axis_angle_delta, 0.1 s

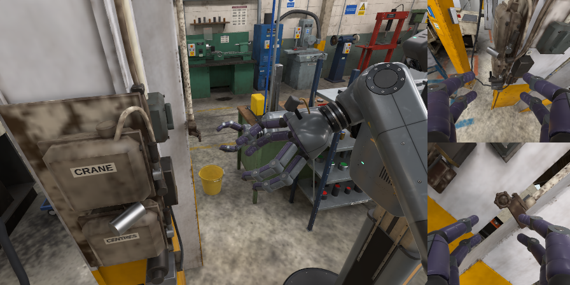R 538 -485 1304, 100 0 1, -1 -67 75, 77, tips 22 -48 176, 22 48 176, -22 48 176, -22 -48 176. L 590 63 1559, 80 -20 -57, -16 -98 12, 94, tips 22 56 176, 22 -57 176, -22 -56 176, -22 56 176. Camera 739 449 1863, -14 -84 -52, -98 19 -4

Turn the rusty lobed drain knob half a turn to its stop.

right position: -0.6 -0.7 -1.1; rotation: 0.99 0.11 -0.05 2.0; gripper: 7.8; thumb: 0.0 0.0 0.1; index: 0.0 0.0 0.0; middle: 0.0 0.0 0.0; ring: 0.0 0.0 0.0
left position: 0.1 0.0 0.0; gripper: 9.4; thumb: 0.0 0.0 0.0; index: 0.0 0.0 0.0; middle: 0.0 0.0 0.0; ring: 0.0 0.0 0.0
